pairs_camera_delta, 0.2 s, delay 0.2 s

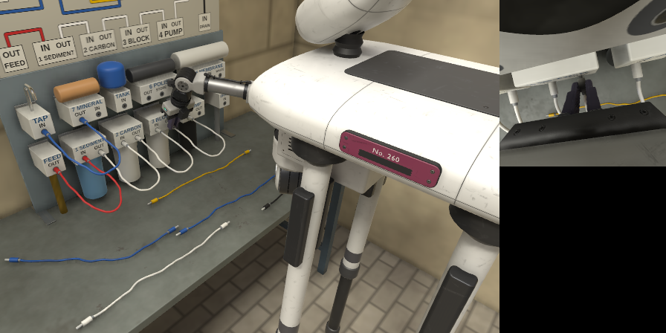R -288 -155 1392, -35 58 73, 68 -38 62, 13. Base. Camera 855, 3 -83 -55

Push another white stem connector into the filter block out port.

position x=-9 y=-5 z=+7 rotation rx=+0.2 ry=-0.2 rz=+0.2 grip=-12 | base forward=+0 left=+0 turn_left=+0.0
